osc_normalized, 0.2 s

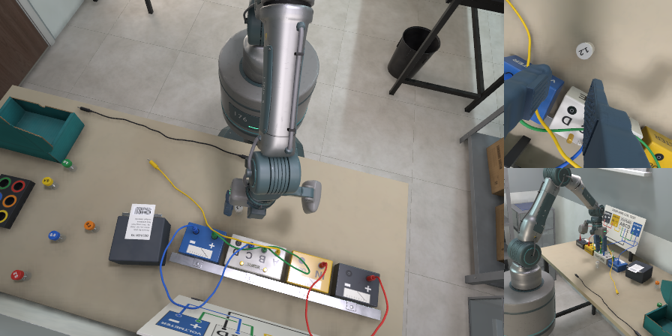R 510 177 114, 5 -15 -99, -38 91 -15, 38. Base. Camera 712 258 830, -39 -16 -91, -45 89 4

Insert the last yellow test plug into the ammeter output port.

[-0.030, -0.205, -0.027, -0.112, 0.155, 0.126, 0.15, 0.000, 0.000, 0.000]
